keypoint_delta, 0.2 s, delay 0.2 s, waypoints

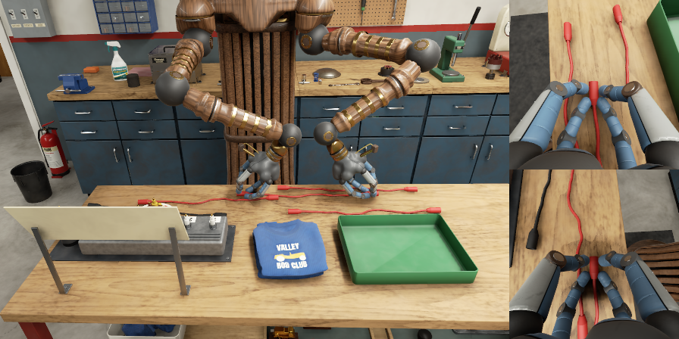R -63 760 1141, -58 81 6, 64 42 64, 30, tips 0 -26 179, 25 0 179, 0 24 179, -24 0 179. L 389 760 1106, 58 81 -10, 44 -42 -79, 19, tips 0 26 179, 29 2 181, 7 -13 176, -12 7 176. Base. Camera 787, -2 51 86, 100 3 0

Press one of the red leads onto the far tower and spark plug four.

R499500500516510515485490484t500500500i500500500m499477488r527503487 L499500500494506513507494489t500500499i501500500m491515491r515491491 B500500500
